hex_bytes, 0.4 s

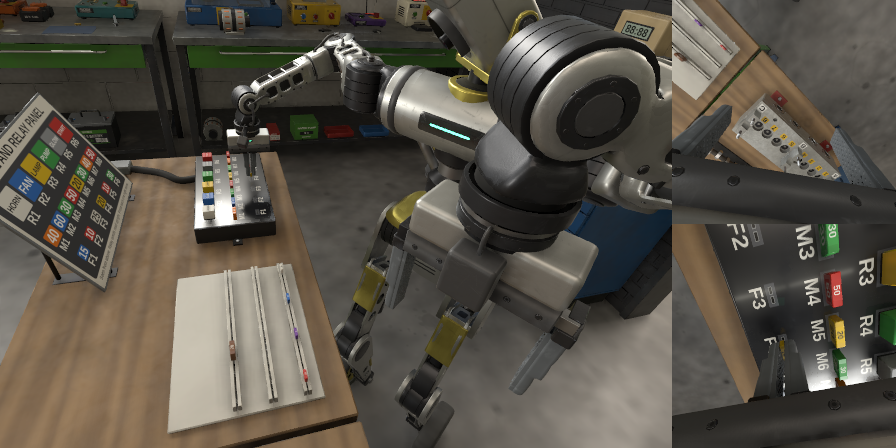R -204 579 959, 0 100 0, -96 0 -27, 4. L 123 266 198, 0 100 0, 75 0 -66, 110. Base. Camera 634, 5 62 78, 100 -8 0

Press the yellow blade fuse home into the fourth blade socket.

7FF80486F800800800FF8800800800800800800000800800800
